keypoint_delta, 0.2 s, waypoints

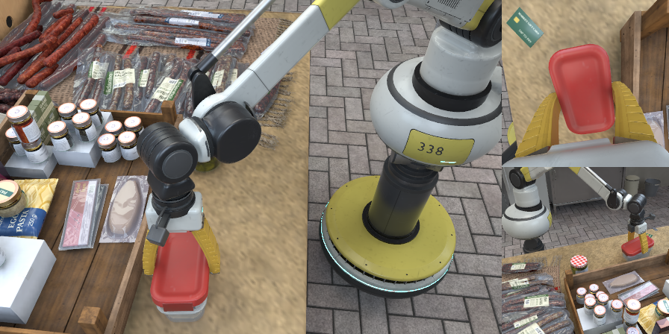R -125 701 393, 0 98 -19, -100 -1 -3, 94. Camera 769, 0 73 68, 100 0 0

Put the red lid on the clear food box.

R500504495495501507505501509
